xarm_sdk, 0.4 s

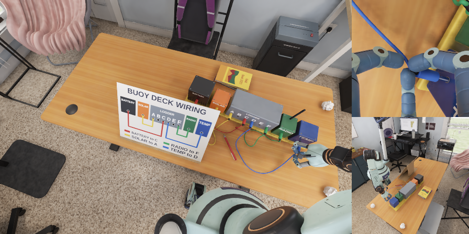R 343 -257 39, 24 21 -95, 96 -21 19, 7, tips 0 -18 133, 9 1 128, -7 1 125. Base. Head 17 66. Camera 26 228 817, 38 12 -92, 30 -96 0
arm.set_servo_cartesian([343.1, -257.1, 39.4, 168.5, -14.8, 80.8])
arm.set_gripper_position(41)
arm.move_thumb(0.0, -17.6, 132.5)
arm.move_index(9.2, 1.3, 128.0)
arm.move_middle(-7.4, 0.8, 125.3)
base.move(0.0, 0.0, 0.0)
head.move(17.2, 66.3)

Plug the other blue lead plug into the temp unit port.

arm.set_servo_cartesian([354.9, -258.5, 38.4, 170.1, -14.9, 81.2])
arm.set_gripper_position(26)
arm.move_thumb(0.0, -18.4, 132.5)
arm.move_index(-6.9, 0.5, 116.4)
arm.move_middle(6.9, -0.1, 115.9)
base.move(0.1, 0.0, 0.0)
